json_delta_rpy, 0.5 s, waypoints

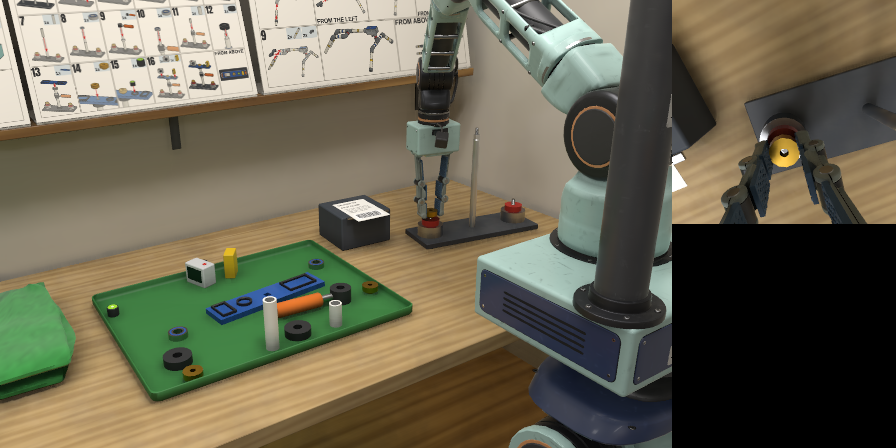R 588 -173 78, 1 0 -100, -22 -98 0, 27. Base. Camera -451 705 568, 79 -49 -36, -53 -85 -2

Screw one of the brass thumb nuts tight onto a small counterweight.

{"arm": {"position": {"x": -0.1, "y": -0.3, "z": -0.1}, "rotation": {"roll": 0.2, "pitch": 0.2, "yaw": -63.8}, "grip": 0.00}}
